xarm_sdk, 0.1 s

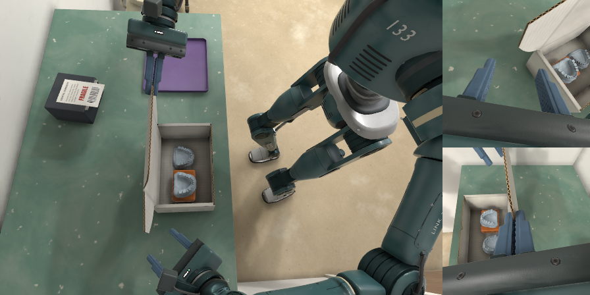R 561 -15 278, 34 78 -52, 93 -22 29, 2. L 609 284 160, 44 -63 -64, -82 -58 1, 54. Base. Camera 544 308 744, -17 -33 -93, -96 28 8
right.set_servo_cartesian([560.6, -15.1, 277.6, 151.3, -53.6, 100.5])
right.set_gripper_position(15)
left.set_servo_cartesian([609.5, 284.0, 159.8, 179.2, -49.8, -54.2])
left.set_gripper_position(420)
base.move(0.0, 0.0, 0.0)

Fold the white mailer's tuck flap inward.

right.set_servo_cartesian([547.1, -12.5, 267.7, 128.6, -44.2, 118.2])
right.set_gripper_position(0)
left.set_servo_cartesian([609.8, 283.9, 159.5, 179.2, -49.8, -54.2])
base.move(0.0, -0.1, 0.0)
